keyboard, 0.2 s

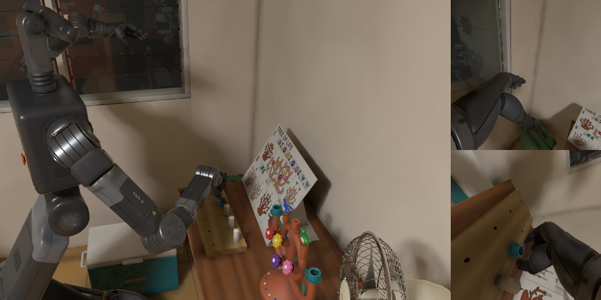R -7 910 1250, 47 87 14, -29 0 96, 26, tips 15 18 125, 15 74 126, 7 43 74, -10 40 66, -21 39 60. L -330 396 1537, 75 66 0, -28 31 -91, 96, tips 15 12 123, 21 -106 124, 4 -106 125, -13 -107 122, -28 -104 102. Base. Camera 971, 0 49 87, 100 -1 0

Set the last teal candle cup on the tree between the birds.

R> a1 f9 s1 x6 thumb 0 2 0 index 0 -4 0
